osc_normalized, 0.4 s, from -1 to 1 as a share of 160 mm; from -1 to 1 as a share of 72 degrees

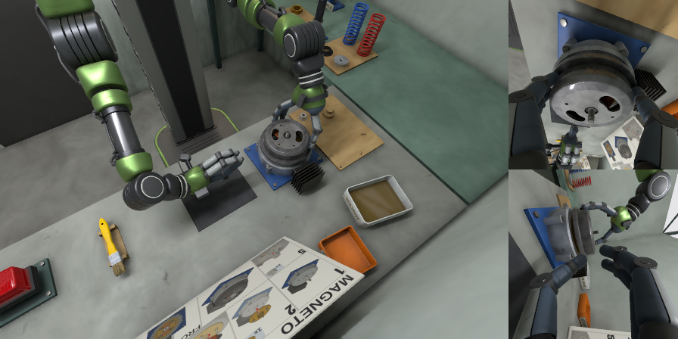R 572 -66 95, 5 100 4, 6 -4 100, 19, tips 0 -18 145, 12 17 146, -12 19 147. L 573 130 91, 4 -25 -97, 98 19 -1, 109, tips 0 65 146, 12 -56 149, -12 -67 146. Base. Camera 884 -220 665, -40 28 -87, 54 84 1

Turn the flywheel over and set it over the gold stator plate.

[-0.006, -0.036, 0.006, 0.000, 0.000, 0.000, 0.69, 0.000, 0.000, 0.000, 0.000, 0.000, 0.000, 0.000, 0.000, 0.000, 0.000, -0.001, -0.013, 0.000, 0.000, 0.000, -0.50, 0.000, 0.000, 0.000, 0.000, 0.000, 0.000, 0.000, 0.000, 0.000, 0.000, 0.000, 0.000]
